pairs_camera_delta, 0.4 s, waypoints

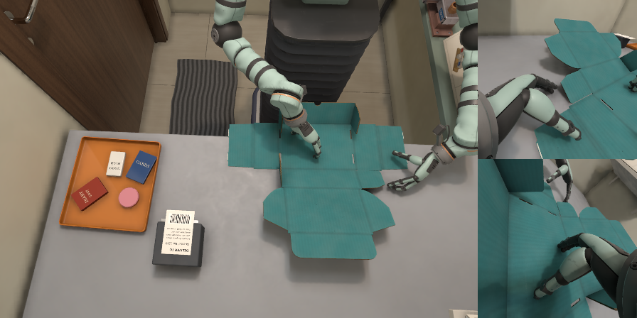R 205 -49 985, 1 34 94, 69 68 -26, 81, tips 13 -11 103, 18 89 104, 3 90 105. L 458 31 941, -70 -2 71, 22 -96 18, 81, tips 13 11 103, 18 -89 104, 3 -89 106. Base. Camera 1779, -1 -33 -94

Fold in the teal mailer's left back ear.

R: position x=-3 y=+1 z=+13 rotation rx=+2.6 ry=-1.8 rz=+0.4 grip=-8 thumb thumb_x=+0 thumb_y=+0 thumb_z=+0 index index_x=+0 index_y=+0 index_z=+0 middle middle_x=+1 middle_y=-19 middle_z=+3 | L: position x=-22 y=-13 z=-10 rotation rx=-4.9 ry=+8.9 rz=+8.5 thumb thumb_x=+0 thumb_y=+0 thumb_z=+0 index index_x=+0 index_y=+1 index_z=+0 middle middle_x=+0 middle_y=-1 middle_z=-1 | base forward=+0 left=+0 turn_left=+0.0
